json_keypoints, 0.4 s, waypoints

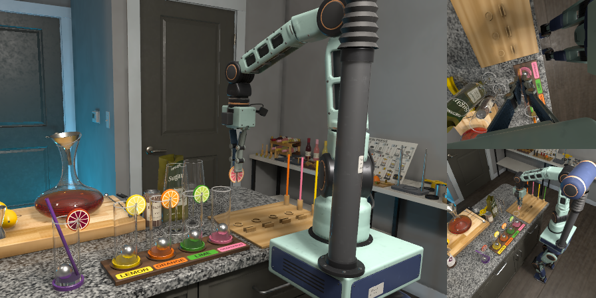R 388 50 1163, 1 0 -100, -100 1 -1, 4. Base. Camera -521 728 1397, 81 -56 -16, -57 -82 2
{"arm": {"points": [386.9, 49.8, 1283.0, 400.3, 49.6, 1163.2, 375.9, 49.8, 1162.9]}, "base": [0.0, 0.0, 0.000]}

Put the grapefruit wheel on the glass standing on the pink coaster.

{"arm": {"points": [385.6, 72.2, 1279.0, 397.6, 72.6, 1159.1, 375.0, 72.8, 1159.0]}, "base": [-0.1, 0.0, 0.000]}
